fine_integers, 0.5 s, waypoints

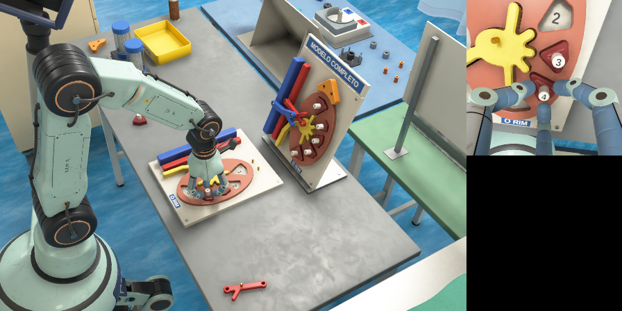R 306 93 49, 2 1 -100, -3 -100 -1, 25, tips 0 -21 146, 18 10 146, -18 10 147. Base. Camera 194 -767 1104, 14 67 -73, 98 -20 0
30575,9322,4928,-31353,528,-315,2543,0,-2062,14647,1807,1029,14631,-1811,1010,14650,0,0,0

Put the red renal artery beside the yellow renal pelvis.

31470,4747,10862,-30949,514,-3347,3039,0,-2374,14649,2076,1189,14635,-2079,1170,14654,-14,0,0
